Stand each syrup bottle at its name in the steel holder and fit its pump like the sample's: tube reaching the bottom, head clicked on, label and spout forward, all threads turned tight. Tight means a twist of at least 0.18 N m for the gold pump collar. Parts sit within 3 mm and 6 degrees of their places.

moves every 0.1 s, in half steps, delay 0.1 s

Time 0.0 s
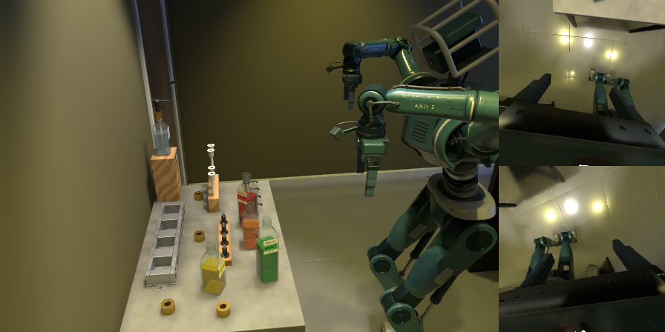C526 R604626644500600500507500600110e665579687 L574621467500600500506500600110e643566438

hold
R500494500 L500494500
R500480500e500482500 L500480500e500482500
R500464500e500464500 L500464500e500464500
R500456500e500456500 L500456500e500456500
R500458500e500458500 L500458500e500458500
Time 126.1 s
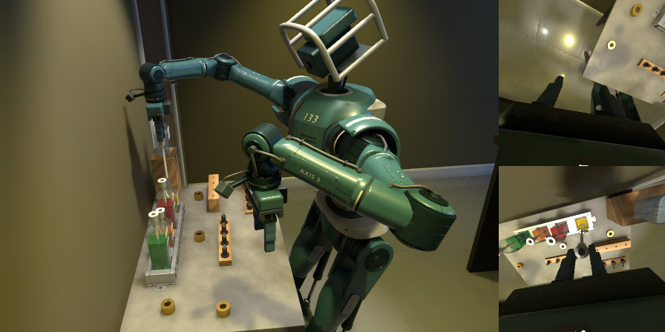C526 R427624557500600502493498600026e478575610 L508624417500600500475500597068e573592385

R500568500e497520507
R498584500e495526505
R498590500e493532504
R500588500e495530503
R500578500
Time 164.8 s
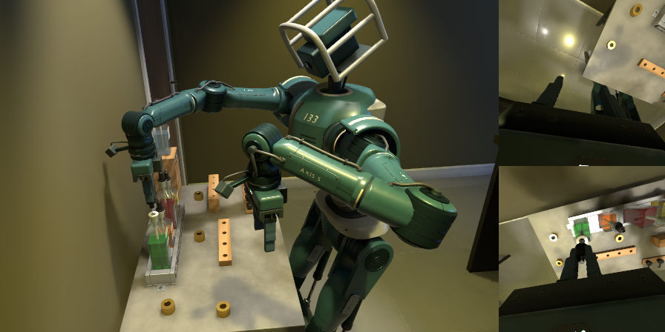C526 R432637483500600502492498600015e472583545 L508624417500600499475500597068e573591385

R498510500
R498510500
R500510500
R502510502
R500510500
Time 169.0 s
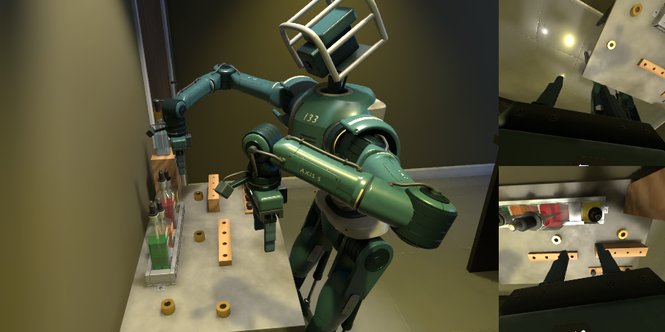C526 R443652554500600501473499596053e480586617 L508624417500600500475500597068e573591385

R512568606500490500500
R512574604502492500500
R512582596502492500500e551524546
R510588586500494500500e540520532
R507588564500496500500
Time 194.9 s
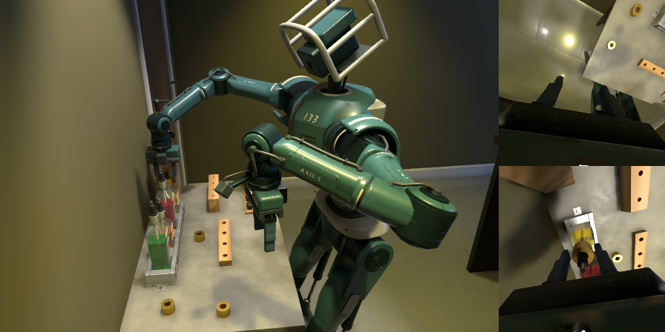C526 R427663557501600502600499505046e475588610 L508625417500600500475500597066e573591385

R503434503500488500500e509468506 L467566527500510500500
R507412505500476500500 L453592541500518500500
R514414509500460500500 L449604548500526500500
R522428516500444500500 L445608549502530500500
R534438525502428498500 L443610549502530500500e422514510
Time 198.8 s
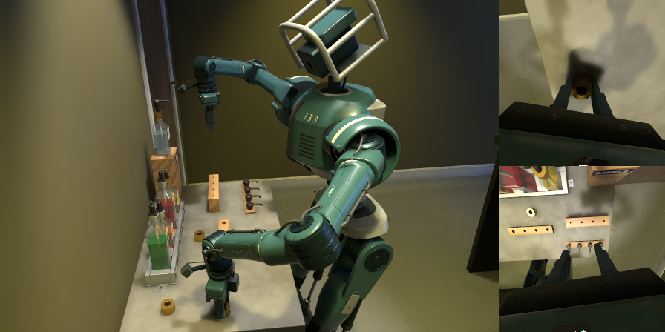C526 R466624584501600502475498597046e507588642 L481702441500600500522500597035e531611397

L498470502
L497450513500494500500
L494434528500484500500
L488424552500462498500
L482420571500442498500e456470526
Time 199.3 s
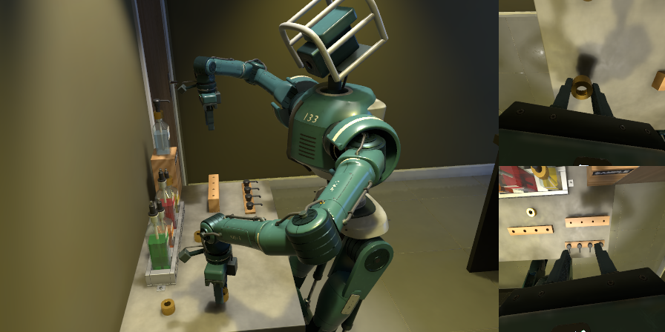C526 R466624584501600502475498597046e507588642 L480689446500600500513500599035e531607397

L480428578500430500500e450472533
L479436576500424500500e452478535
L475440573502420500500e448482544
R500500500 L464440571500420500500
L457442568500420500500
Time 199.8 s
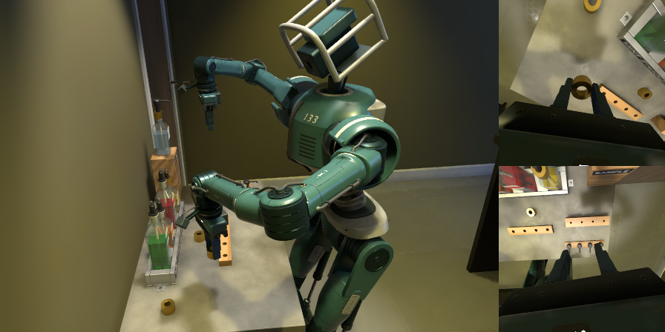C526 R466624584501600502475498597046e507589642 L472669469500600499440500580035e515599409

L451444566502420500500
L446446563502420500500
L441446560500420500500e455472567
L436448556500420500500e458468572
Re502494500 L432450555500420500500
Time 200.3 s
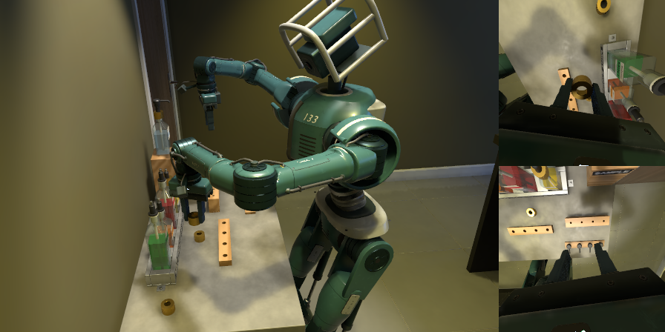C526 R466624584501600502475498597046e507589642 L459655484500600500403500523035e505595422

L429452552500420500500
L429452550500424502500
L425456553498434502500
L423462553498444502500
L436484546500462502500
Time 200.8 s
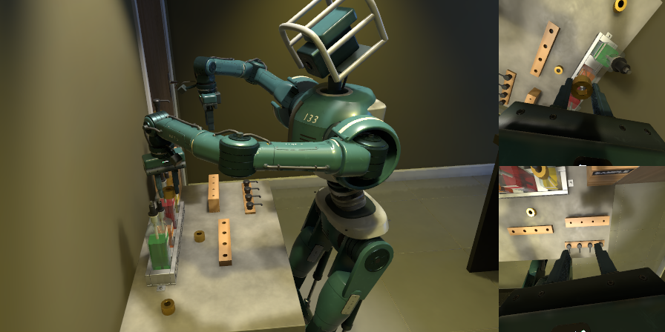C526 R466624584501600502475498597046e508588642 L439642499500600500411500455035e496588446

L454510532500482502500
L473526516500494502500
L491528504
L498518498
L500508498498500500500
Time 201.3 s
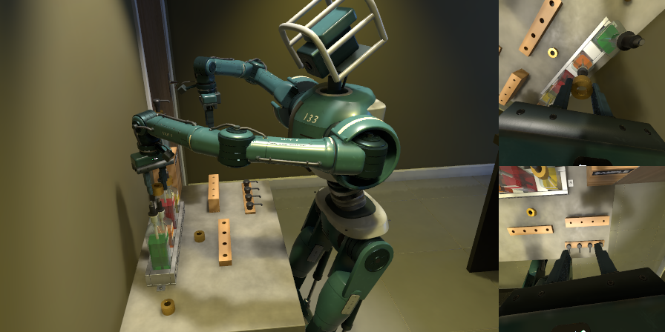C526 R466624584501600502475498597046e508588642 L431645505499600500418500443035e494592464

hold
hold
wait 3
L500502500
L500506500
L498510498
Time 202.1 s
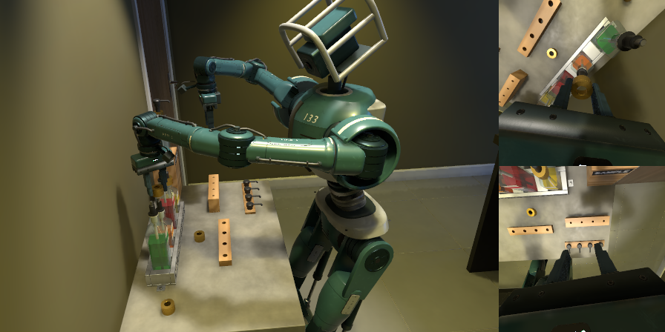C526 R466624584501600502475498597046e508588642 L431645505499600499418499443035e494592464

L498510498
L498510500500498500500
L500510502
L500512502
L500512500
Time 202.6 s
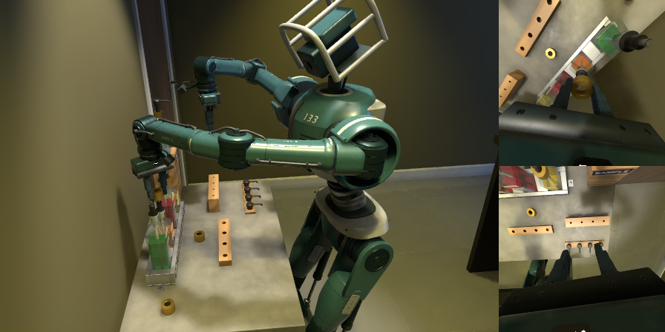C526 R466624584501600502475498597046e508588642 L430648505500600499418499442035e494593465

L500510500
L500512500
L500516500
L498500500
hold
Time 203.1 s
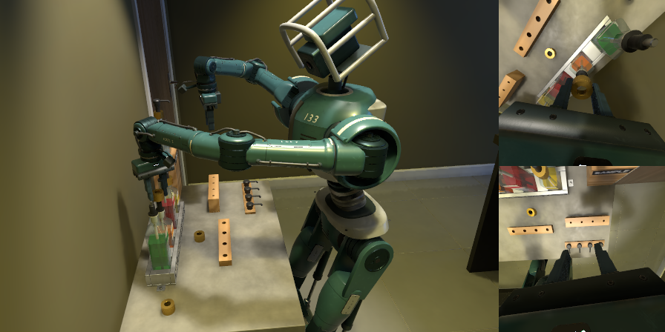C526 R466624584501600502475498597046e508588642 L430649505499600499418499442035e494594465

L500500500
hold
hold
hold
L500498500
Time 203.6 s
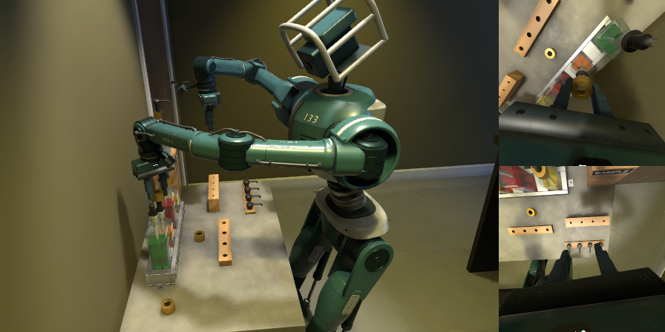C526 R466624584501600502475498597046e508588642 L430649505499600499418499442035e494594465

L500496500
L500490500
L500484500
L500478500
L502472498
L501466496
L501458487
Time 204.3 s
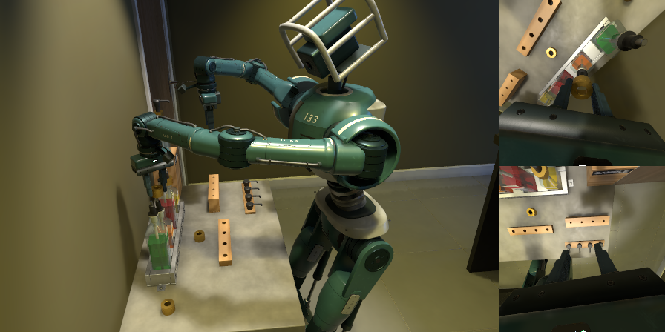C526 R466624584501600502475498597046e508588642 L430645505499600499418499442035e494592465

L503446467500498500500
L506438440500496500500
L507442417500494500500
L509454408500494498500e516468429
L508484423e514486440
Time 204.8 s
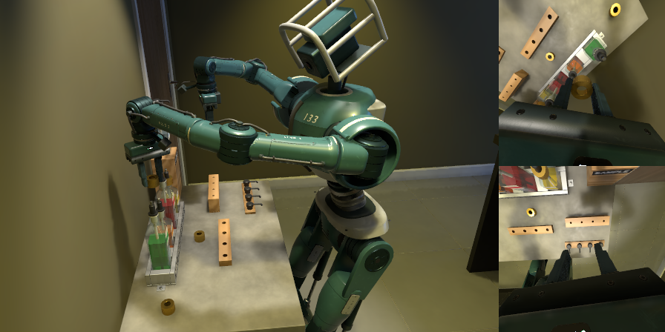C526 R466624584501600502475498597046e508588642 L431630493499600499420499440035e495585454

L505514448e509508455
L502530473500498500500e502512473
L500528492e499512488
L500516500500500500500
hold
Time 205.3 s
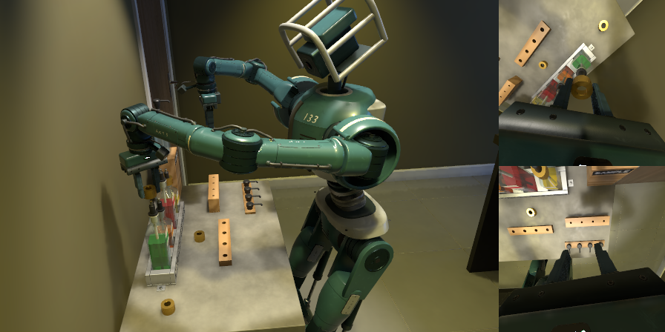C526 R466624584501600502475498597046e508588642 L432633480500600499421499438035e497585443

L500502500
hold
L500500500
hold
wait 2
L500512502
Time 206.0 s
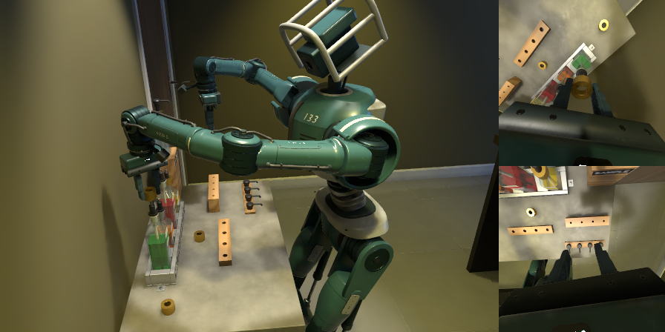C526 R466624584501600502475498597046e508588642 L432633480500600499421499439035e497585443

L500524502
L498536500
L498542500
L500536500
L502526500
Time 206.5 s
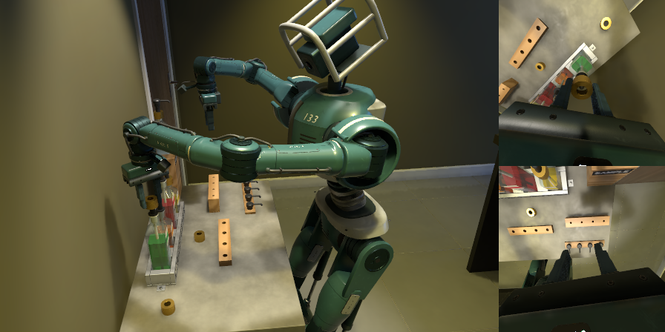C526 R466624584501600502475498597046e508588642 L432642481500600499421499439035e497589442

L500512500
hold
hold
L500500500
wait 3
L500502500
L502506500
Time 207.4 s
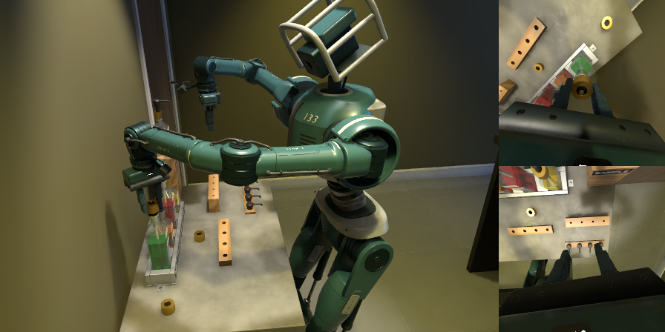C526 R466624584501600502475498597046e508588642 L432644481500600499421499439035e497591442

L502510500498500500500
L500510500
L500510500
L500510500
L500508500
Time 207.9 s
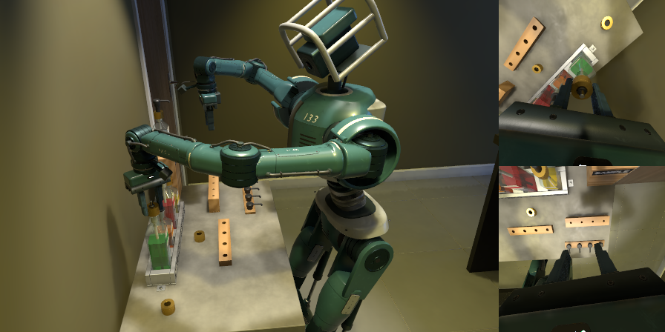C526 R466624584501600502475498597046e508588642 L432647481500600498421499439035e497592442

L500508500
L500510500
L500510500
L500510500
L500510500
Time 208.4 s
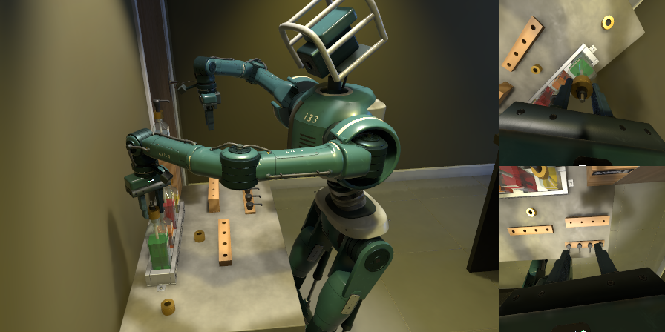C526 R466624584501600502475498597046e508588642 L432649481500600498421499439035e496594441

L500510500
L500512500
L500514500
L500500500
hold
hold
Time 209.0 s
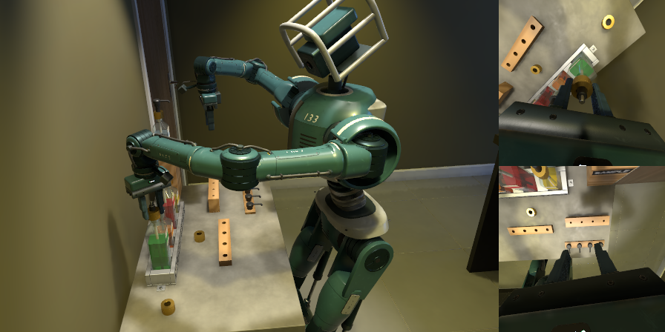C526 R466624584501600502475498597046e508588642 L432650481500600498421499439035e496594441

hold
hold
hold
L500502500500546500500
L500502500500590500500
L500502500500606500500
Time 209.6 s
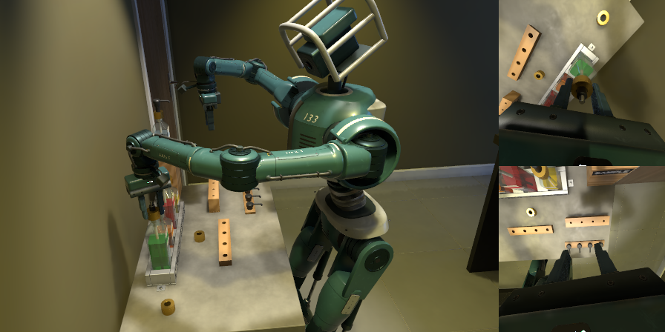C526 R466624584501600502475498597046e508588642 L432650481499600499405499468035e496595441

L500502500500608500500e502498498
L500502500500606500500
L500502500500606500500
L500502500500608500500
L500502498500608500500e500496500
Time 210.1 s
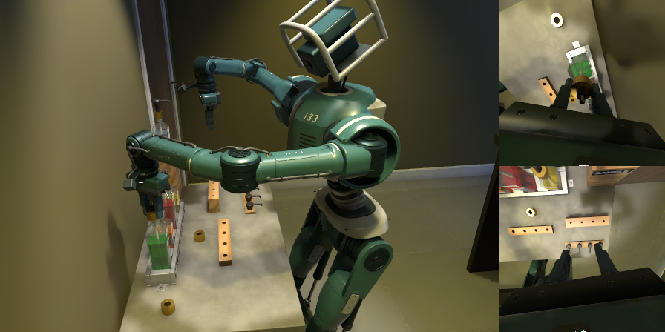C526 R466624584501600502475498597046e508587642 L432650481499600499417500556035e496595441

L500502498500606500500
L500502500498606500500
L500502500498608500500
L500502500500608500500e500500500
L498502498500608500500
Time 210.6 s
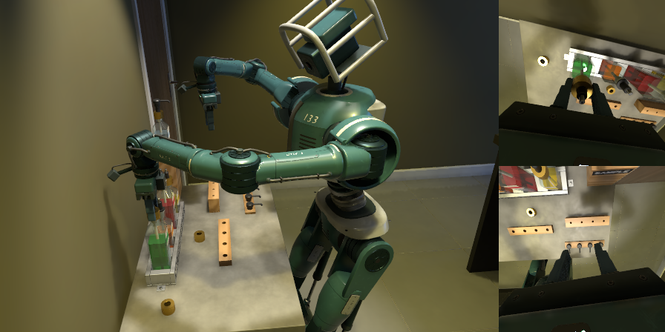C526 R466624584501600502475498597046e508588642 L432650481499600499505501600035e496596441

L498502498498608500500
L500502500500606500500
L500502500500606500500e500496500
L500502500498608500500
L500502500500608500500
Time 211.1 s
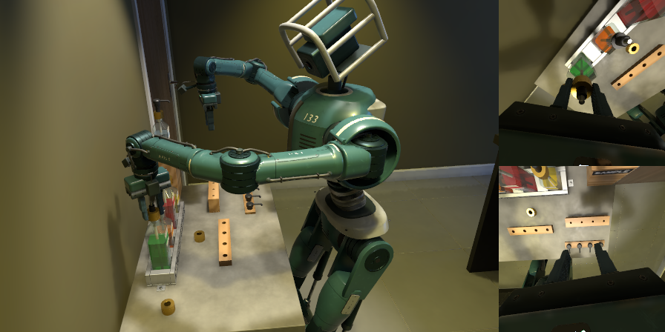C526 R466624584501600502475498597046e508588642 L432650480500600499587501549035e496596441

L500502500500608500500
L500502500500608500500e498496502
L500502500500606500500
L500502500500606500500
L500502500500608500500
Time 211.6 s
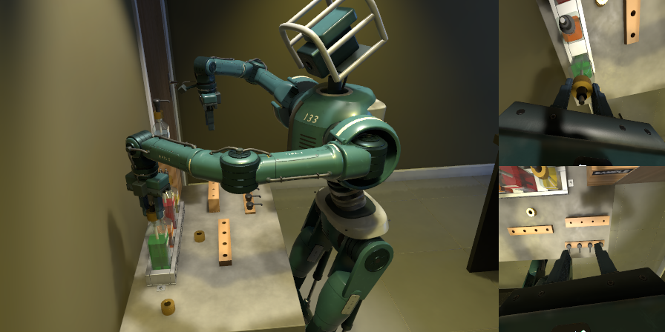C526 R466624584501600502475498597046e508588642 L432650480500600499587499451035e496596441

L500502500500600500500
L500500500500562500500
L500500500500522500500e500494500
hold
hold
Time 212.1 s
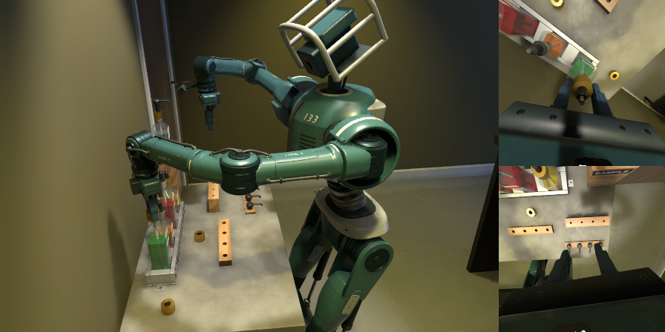C526 R466624584501600502475498597046e508588642 L432650480500600499545499411035e496596441

L500500502500500500510
L500500502500500500507
hold
hold
L500500498500492500500
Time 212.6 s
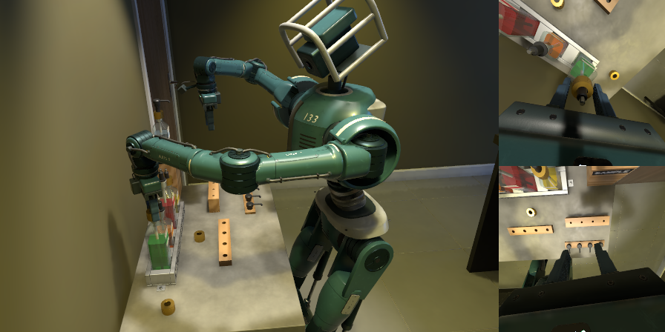C526 R466624584501600502475498597046e508588642 L432650481500600499545499411042e496596441

L500500498500454500500
L500500500500414500500
L498502500500396500500e502500500
L498500500500392500500
L500498500500390500500
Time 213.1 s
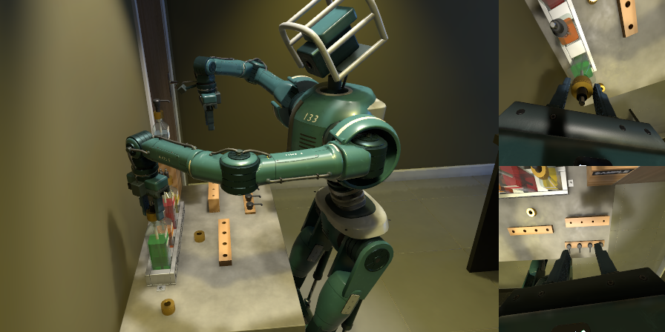C526 R466624584501600502475498597046e508588642 L432650481500600499590500456042e496596441

L502500500500392500500e503496495
L500500500500392500500
L500500500500392500500
L500502500500392500500e500500500
L500500498500392500500
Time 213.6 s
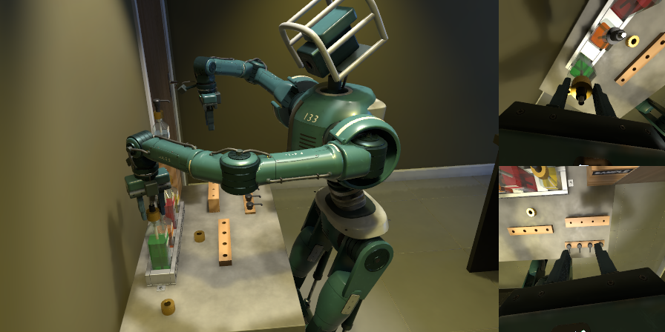C526 R466624584501600502475498597046e508588642 L432650481500600499584501555042e496596441

L500498500500392500500
L500500502500392500500e502496500
L500502500500392500500
L500500500500392500500
L500500500500392500500e502496500
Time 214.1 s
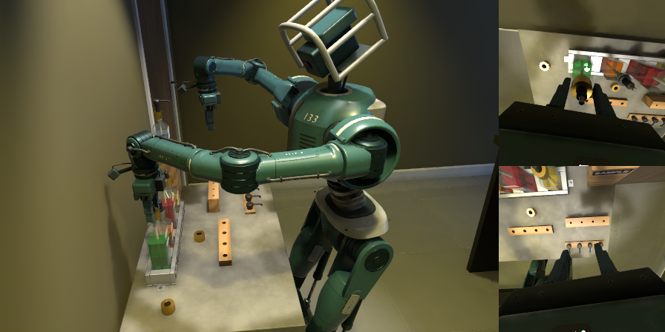C526 R466624584501600502475498597046e508588642 L432650480499600498496501600042e496596441

L500500500500392500500
L500500500502392500500
L500500500502392500500
L500500500500392500500e498494502
L500500500500392500500
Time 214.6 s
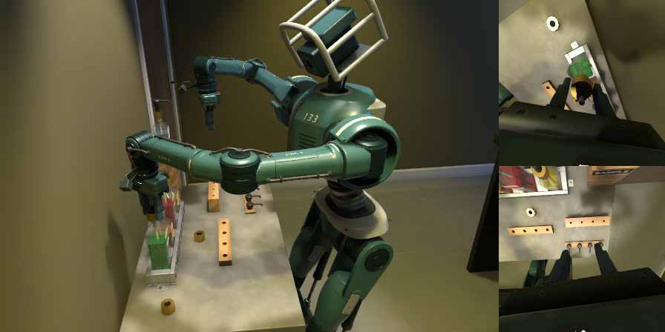C526 R466624584501600502475498597046e508588642 L432650480500600499412500548042e496596441

L500500500500392500500
L500500500500392500500
L500500500500390500500e500494500
L500500500500398500500
L500500500500438500500
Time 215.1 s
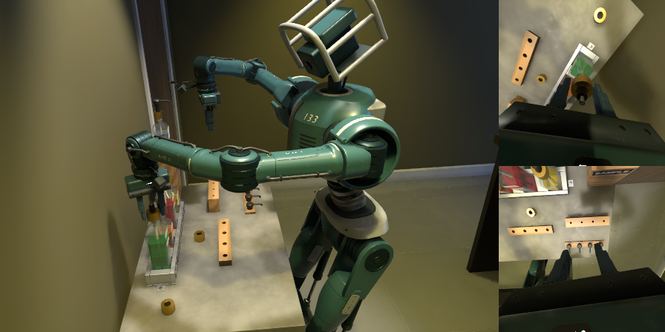C526 R466624584501600502475498597046e508588642 L432650481500600499418499442042e496595441

L500500500
L500500500500498500500
hold
L500500500500500500460
L500500500500500500460
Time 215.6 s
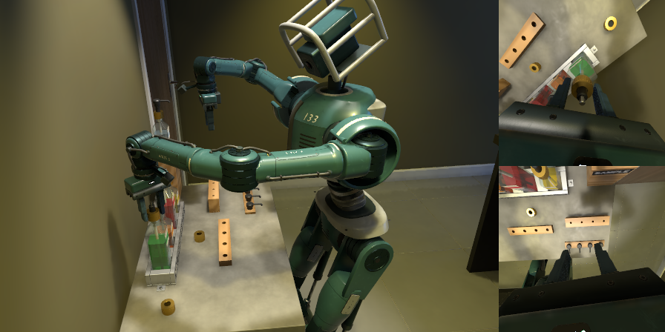C526 R466624584501600502475498597046e508588642 L432650481500600499424499435037e496595441

L500500500500500500463
hold
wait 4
L500500500500546500500
L500500500500592500500
L500500500500606500500e498498502
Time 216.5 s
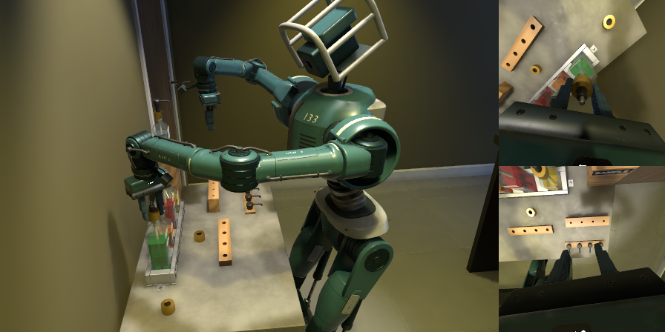C526 R466624584501600502475498597046e508588642 L432650480500600499416499446035e496595441

L500500500500608500500
L500500500500608500500
L500500500500608500500
L500500500500608500500e500498500
L500500500500608500500
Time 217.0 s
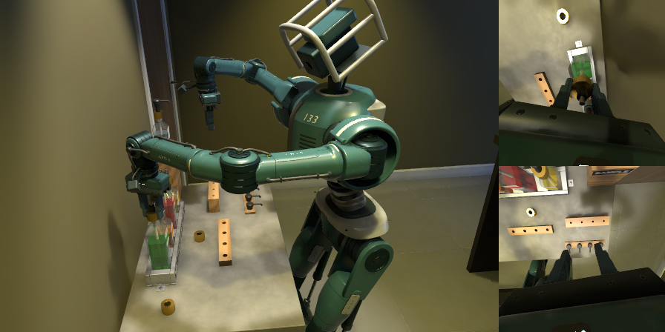C526 R466624584501600502475498597046e508588642 L432650480500600499410501544035e496596441

L500500500500608500500
L500500500500608500500e500498500
L500500500500608500500
L498500500500608500500
L498500500500610500500
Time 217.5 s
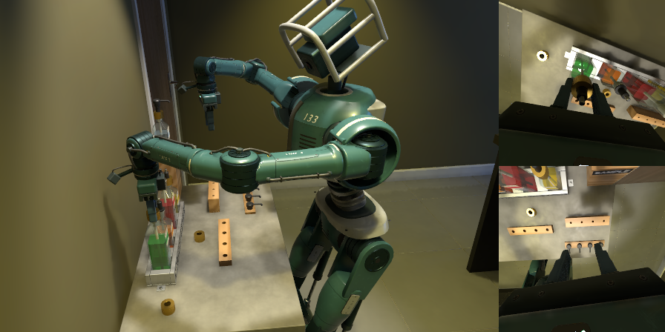C526 R466624584501600502475498597046e508588642 L432651480500600498491501600035e496596441

L500500500500610500500e500496500
L500500500500608500500
L500500500500608500500
L500500500500608500500
L500500502500608500500e500498500
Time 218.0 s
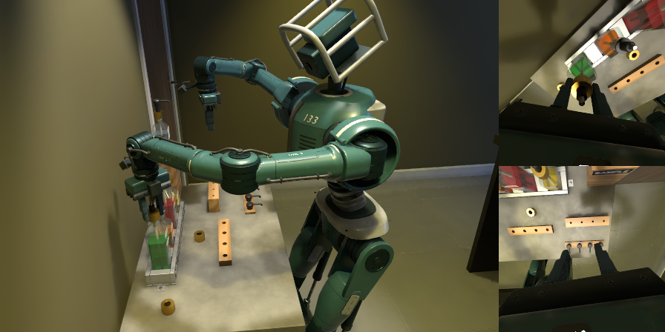C526 R466624584501600502475498597046e508588642 L432651480499600499581501558035e496596441

L500500502500608500500
L500500500500608500500
L500500500500608500500
L500500500500608500500e500498500
L500500500500610500500
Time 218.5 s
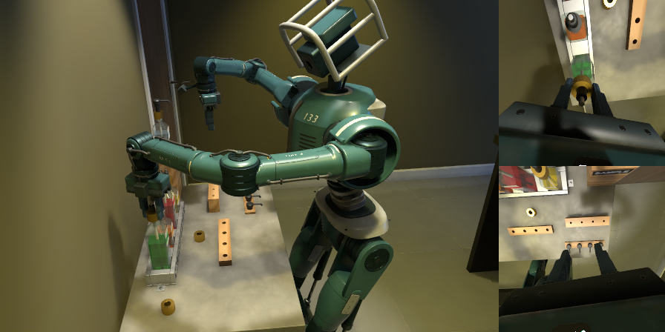C526 R466624584501600502475498597046e508588642 L432651480499600499592500461035e496597441

L500500500500602500500
L500500500500562500500
L500500500498522500500
hold
hold
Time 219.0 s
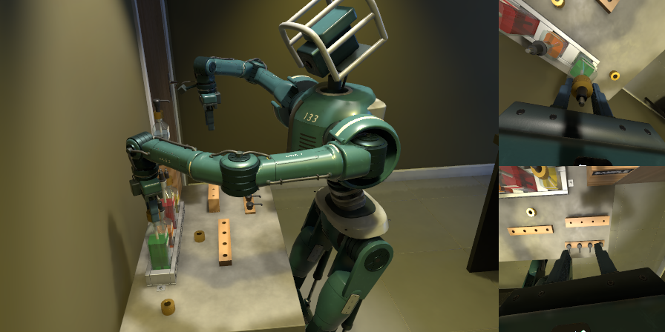C526 R466624584501600502475498597046e508588642 L432651480500600499545499411035e496597441

L500500500500498500510
L500500500500498500507
hold
hold
L500498500498494500500
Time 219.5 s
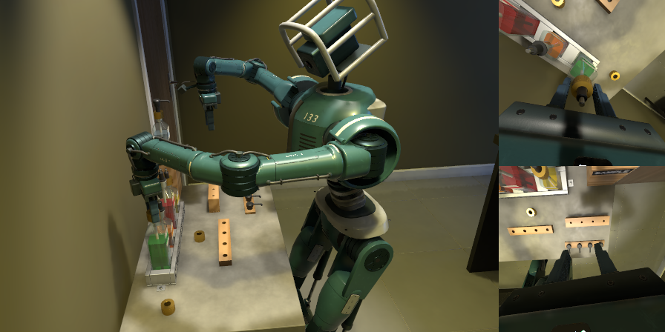C526 R466624584501600502475498597046e508588642 L432651480500600499546499411042e496597441

L500498500500454500500e498490502
L500500500500412500500
L500500500500394500500
L500500500500390500500
L500500500500390500500e500500500
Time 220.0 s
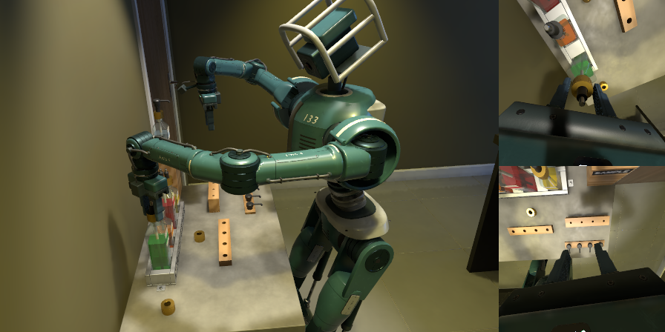C526 R466624584501600502475498597046e508588642 L432651481499600499585500448042e496596441

L500500500500390500500
L500502500500390500500e498496502
L500502500500390500500
L500498500500390500500
L502498500500390500500
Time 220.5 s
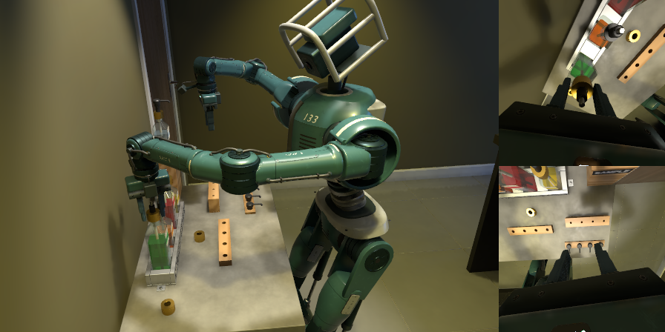C526 R466624584501600502475498597046e508588642 L432651481499600498588501548042e496596441

L500500500500390500500e498496502
L500502500500390500500
L500500500500388500500
L500500500500388500500e502494500
L500500500500390502500
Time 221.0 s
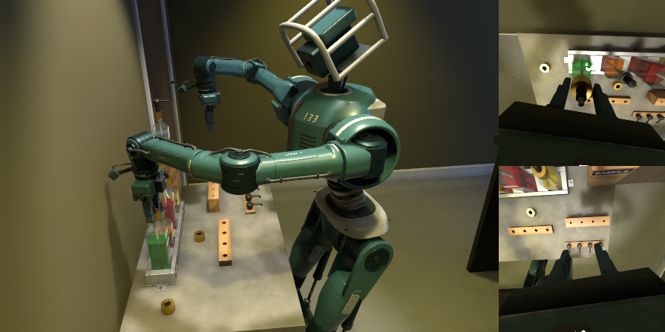C526 R466624584501600502475498597046e508588642 L432651481500600498490502600042e496596442

L500500500500398502500
L500500498502436500500
L500500500
L500500500500498500500
hold
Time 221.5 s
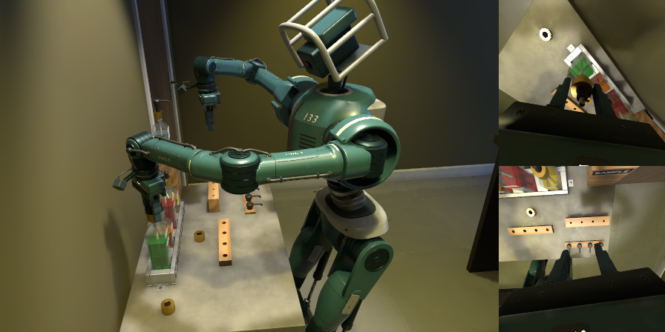C526 R466624584501600502475498597046e508588642 L432651480500600499436500577042e496596441

L500500500500500500460
L500500502500500500460
L500500500500500500463
hold
hold
hold
